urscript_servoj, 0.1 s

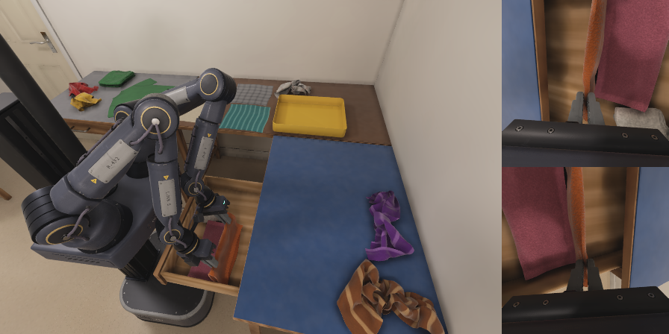R joints -44 74 -40 133 -13 -34 -44, 377 -151 802, 42 -3 -91, 91 -6 42, 6. L joints -9 70 20 121 -124 52 43, 388 14 802, 42 -3 -91, -91 6 -42, 7. Torso joints 575. Base. Camera 582 -441 1589, -13 68 -72, 99 14 -5
servoj([-0.7720, 1.2940, -0.6993, 2.3248, -0.2229, -0.5942, -0.7752]) # right
rq_move(240) # right
servoj([-0.1525, 1.2285, 0.3530, 2.1165, -2.1717, 0.9073, 0.7432]) # left
rq_move(239) # left
set_torso([0.575])
set_base([0.000, 0.000, 0.0000])

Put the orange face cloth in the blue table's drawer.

servoj([-0.7479, 1.3064, -0.6662, 2.3424, -0.2393, -0.5921, -0.7698]) # right
rq_move(238) # right
servoj([-0.1491, 1.2523, 0.3547, 2.1336, -2.1491, 0.8944, 0.7454]) # left
